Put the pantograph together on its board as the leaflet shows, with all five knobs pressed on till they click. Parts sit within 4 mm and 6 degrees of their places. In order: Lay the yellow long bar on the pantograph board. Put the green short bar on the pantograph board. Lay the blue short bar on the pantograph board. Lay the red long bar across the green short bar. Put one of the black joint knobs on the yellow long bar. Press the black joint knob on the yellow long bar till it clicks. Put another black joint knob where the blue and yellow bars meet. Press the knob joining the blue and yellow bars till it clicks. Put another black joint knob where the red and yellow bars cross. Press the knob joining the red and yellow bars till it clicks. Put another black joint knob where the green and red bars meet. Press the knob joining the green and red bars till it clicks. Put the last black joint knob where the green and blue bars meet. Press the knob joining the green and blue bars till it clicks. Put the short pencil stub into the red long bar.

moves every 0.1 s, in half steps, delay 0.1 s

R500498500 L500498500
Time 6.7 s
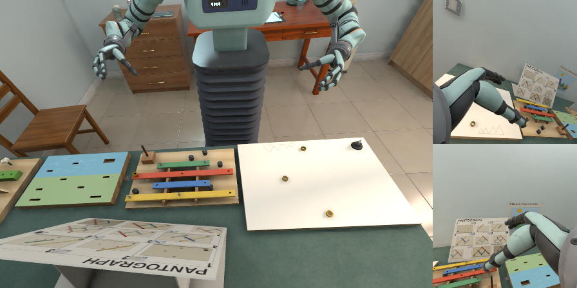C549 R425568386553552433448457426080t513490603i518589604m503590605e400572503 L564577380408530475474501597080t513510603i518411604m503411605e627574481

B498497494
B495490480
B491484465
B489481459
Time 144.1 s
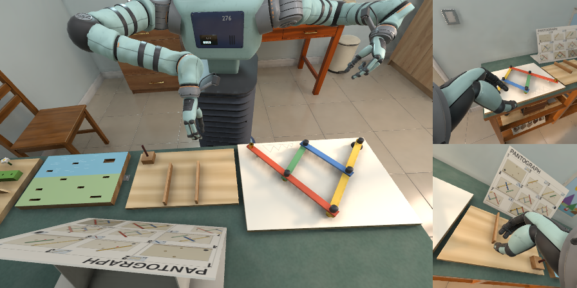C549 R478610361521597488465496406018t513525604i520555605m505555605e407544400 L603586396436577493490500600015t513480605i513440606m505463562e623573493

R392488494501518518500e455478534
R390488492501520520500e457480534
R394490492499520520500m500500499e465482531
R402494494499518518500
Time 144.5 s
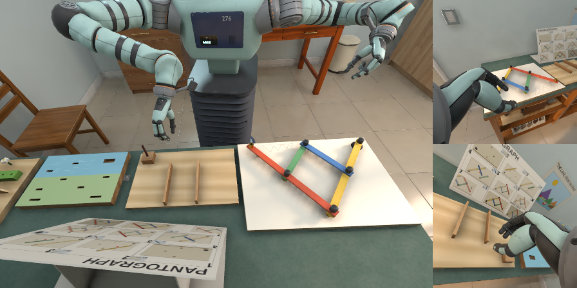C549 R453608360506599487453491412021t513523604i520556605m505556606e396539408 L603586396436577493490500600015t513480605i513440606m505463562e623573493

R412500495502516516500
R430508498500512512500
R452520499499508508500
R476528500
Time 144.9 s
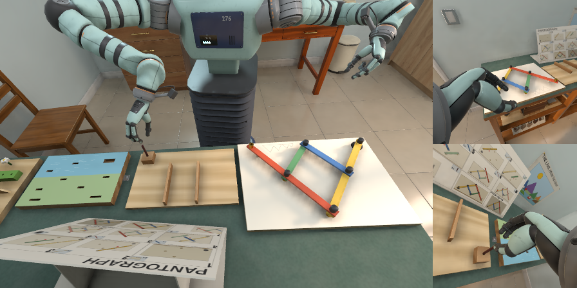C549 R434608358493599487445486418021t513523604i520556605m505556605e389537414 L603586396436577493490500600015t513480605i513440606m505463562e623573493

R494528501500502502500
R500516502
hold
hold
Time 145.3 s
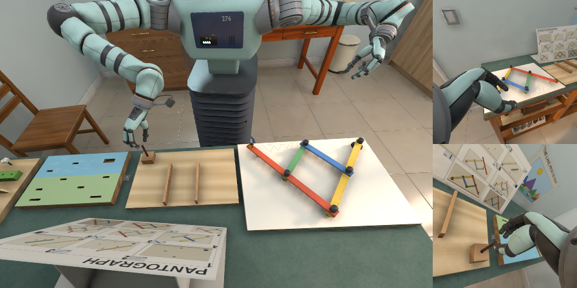C549 R431614358491599487443484419021t513523604i520556605m505556605e389541413 L603586396436577493490500600015t513480605i513440606m505463562e623573493

R499512504
R499526504
R497530504
R497526504
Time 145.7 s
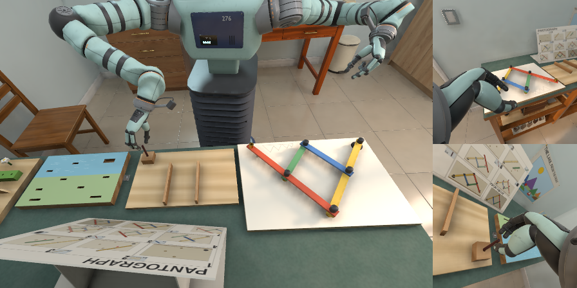C549 R431617358491599487443484419021t513523604i520556605m505556605e389543412 L603586396436577493490500600015t513480605i513440606m505463562e623573493

R499514504
hold
hold
Rt500502500i500498500m500498500
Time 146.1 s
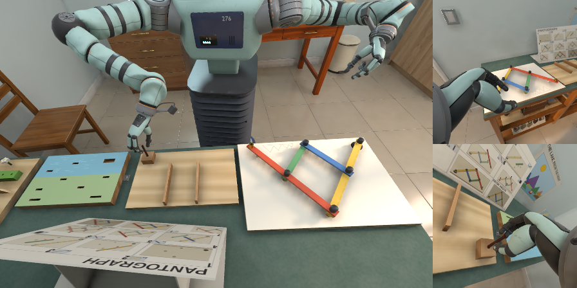C549 R431621359491599487443484419021t513523604i520556605m505556605e390546412 L603586396436577493490500600015t513480605i513440606m505463562e623573493

R498498502t500504500i500496500m500496500
Ri500496500
Rt500503500i500495500m500496500
Rt500503500i500495500m500496500
Rt500503500i500495500m500496500
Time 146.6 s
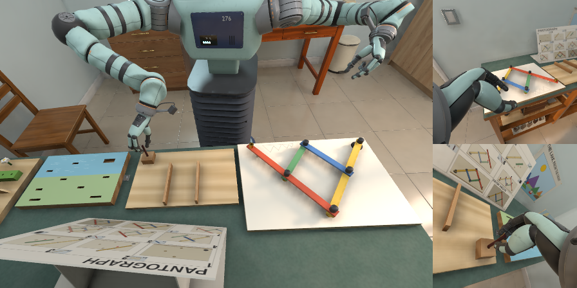C549 R431621359491599487443484419013t513526604i520552605m505552605e389546412 L603586396436577493490500600015t513480605i513440606m505463562e623573493

Rt499503500i500495500m500496500
Rt499503500i500495500m500496500
Rt500503500i500495500m500496500
Rt500503500i500495500m500495500
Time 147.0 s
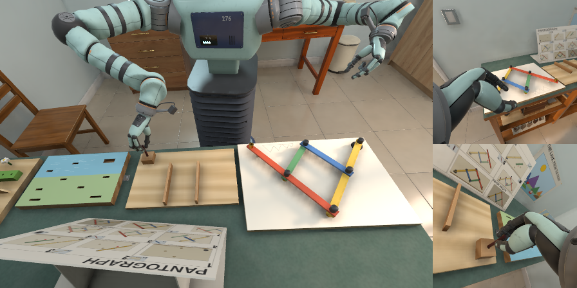C549 R431621359491599487443484419005t513530604i520546605m505548605e389546412 L603586396436577493490500600015t513480605i513440606m505463562e623573493

Rt500504500m500495500
Rt501500500i500499499m500500499
Rm500501499
Rt500500499
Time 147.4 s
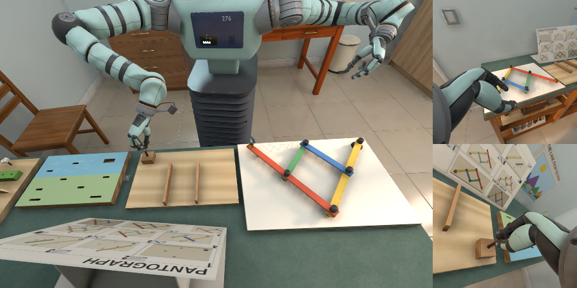C549 R431621359491599487443484419000t513531605i520543606m506544606e389546412 L603586396436577493490500600015t513480605i513440606m505463562e623573493

Ri500502500
hold
Rt500503500i501503501m500498500
R500494502
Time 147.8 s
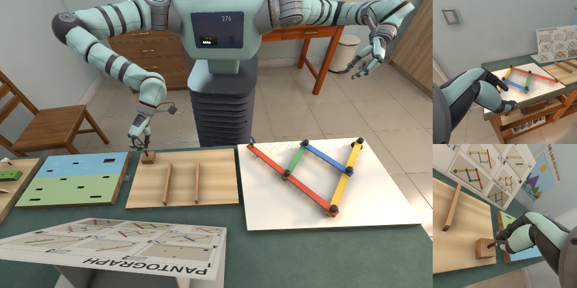C549 R431621359491599487443484419001t513530604i519540605m506546605e389546412 L603586396436577493490500600015t513480605i513440606m505463562e623573493

R500482502
R500466500i500501500m500499500
R500456502e497468508
R498452502e497466510
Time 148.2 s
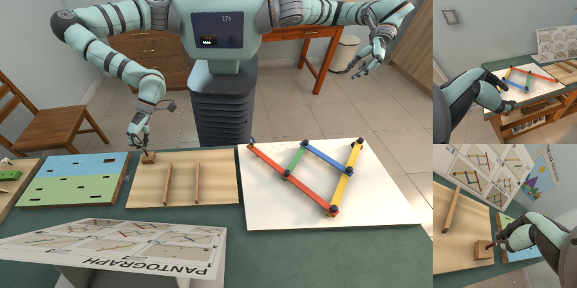C549 R431618359491599487443484419000t513530605i520541605m506546606e389544412 L603586396436577493490500600015t513480605i513440606m505463562e623573493

R498454502e494470511
R500460502
R500476502
hold
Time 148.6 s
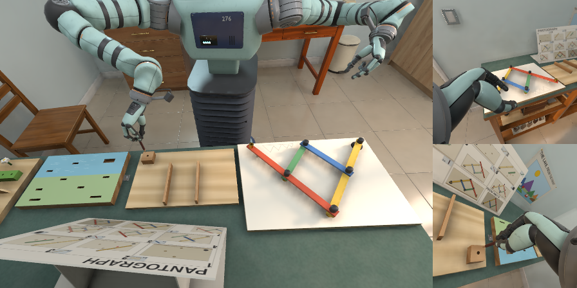C549 R431609359491599487443484419000t513530605i519539604m506546606e388537415 L603586396436577493490500600015t513480605i513440606m505463562e623573493

hold
hold
R526496504502484500500
R556494504502468502500
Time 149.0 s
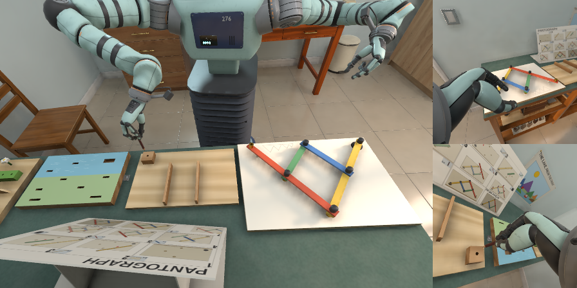C549 R432608359491599487445484418000t513530605i519539604m506546606e388537415 L603586396436577493490500600015t513480605i513440606m505463562e623573493

R566494506500464502500
R566496506502462500500
R566496506502462500500
R566494506500464500500
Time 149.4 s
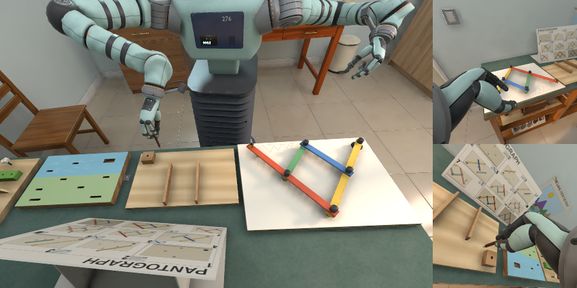C549 R447607359493599487470485406000t513530605i519539604m506546606e392538411 L603586396436577493490500600015t513480605i513440606m505463562e623573493

R566494506500462500500e523498483
R566494506502462500500e523500483
R566494506502462500500e523506483
R564496505502462500500e523508483
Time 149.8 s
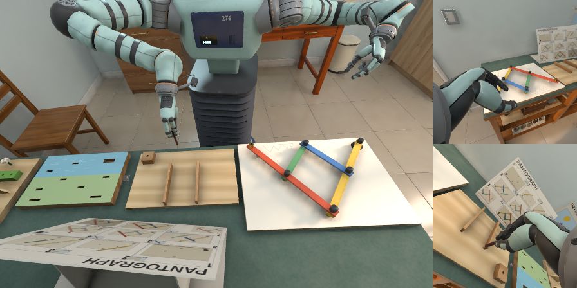C549 R462606360496599486498486401000t513530605i519539604m506546606e397538407 L603586396436577493490500600015t513480605i513440606m505463562e623573493

R564494505500464500500e525502483
R564494505500464500500
R566494506502462500500
R566496506502462500500
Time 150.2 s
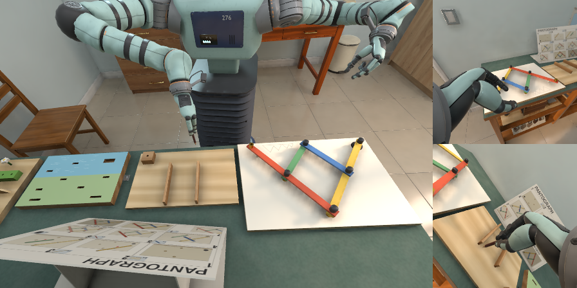C549 R477606360498599486526487404000t513530605i519539604m506546606e402538403 L603586396436577493490500600015t513480605i513440606m505463562e623573493

R564494505500462500500
R564494505500462500500
R564494505502464500500
R564494505502464502500
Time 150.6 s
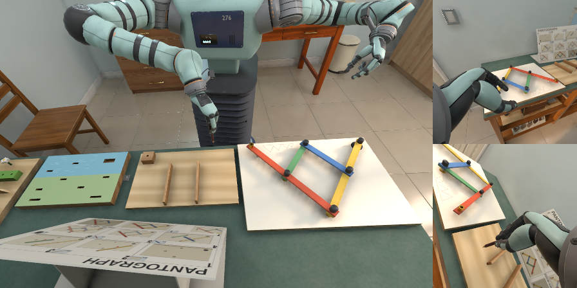C549 R492605361501599487553489416000t513530605i519539604m506546606e409540399 L603586396436577493490500600015t513480605i513440606m505463562e623573493

R566494504500462502500
R566494504500462500500e547494485
R564492505502464500500
R564494505502464500500
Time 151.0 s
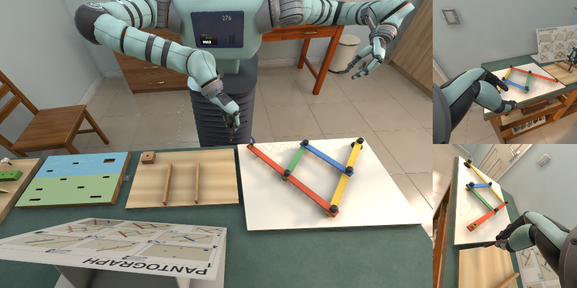C549 R508605362502599489575491434000t513530605i519539604m506546606e419538396 L603586396436577493490500600015t513480605i513440606m505463562e623573493

R562498505500464500500
R558504505500468500500
R542516504500476500500
R524524504500486498500
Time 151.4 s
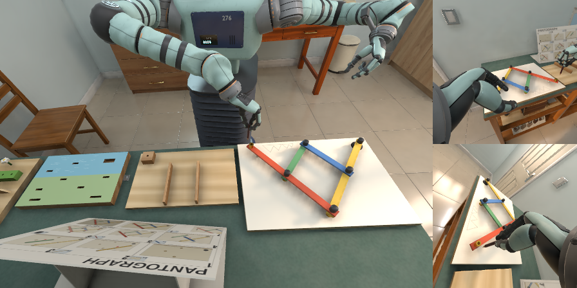C549 R521606362504599491589492455000t513530605i519539604m506546606e430538393 L603586396436577493490500600015t513480605i513440606m505463562e623573493

R508516503500494498500
R500502502500498500500
hold
hold
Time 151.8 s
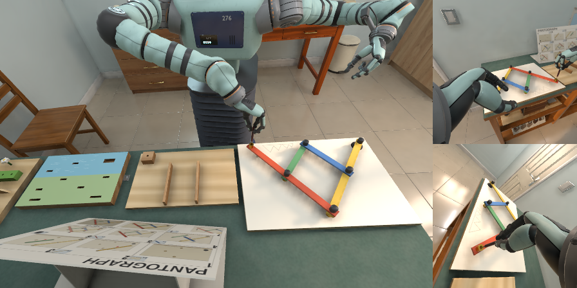C549 R523609362505600491591492459000t513530605i519539604m506546606e433541392 L603586396436577493490500600015t513480605i513440606m505463562e623573493

R497502506494500497500
R497506510490500497500
R497506508e498506500
R499504504e506502499
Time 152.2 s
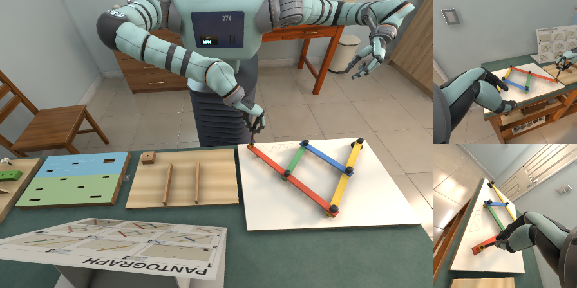C549 R523610363506599487591489460000t513530605i519539604m506546606e432542392 L603586396436577493490500600015t513480605i513440606m505463562e623573493

R499504504e504504499
R499508504e502508498
R498508502
R498508502
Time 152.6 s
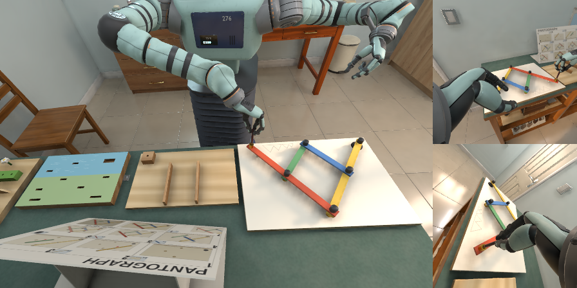C549 R523612363506599487591489460000t513530605i519539604m506546606e432543392 L603586396436577493490500600015t513480605i513440606m505463562e623573493

hold
hold
hold
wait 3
R498504502496500499500
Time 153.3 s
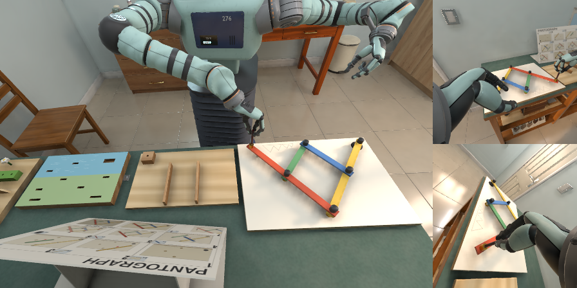C549 R523613363506599487591489460000t513530605i519539604m506546606e432544392 L603586396436577493490500600015t513480605i513440606m505463562e623573493

R497512504
R497518504498500498500
R498522502
R498522502
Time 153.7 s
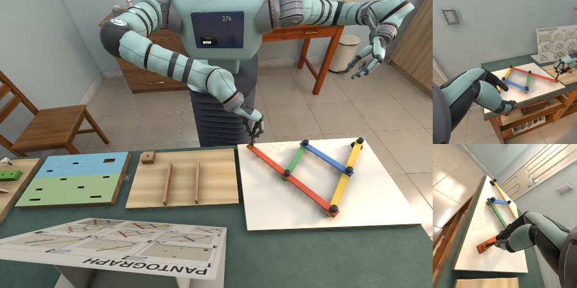C549 R523616363507599485591488460000t513530605i519539604m506546606e432548392 L603586396436577493490500600015t513480605i513440606m505463562e623573493

R497520504t500501499
R499512504t500501500i500501501m500499500
R500502502t500499500i500501500m500501500
Rt500499500m500502500
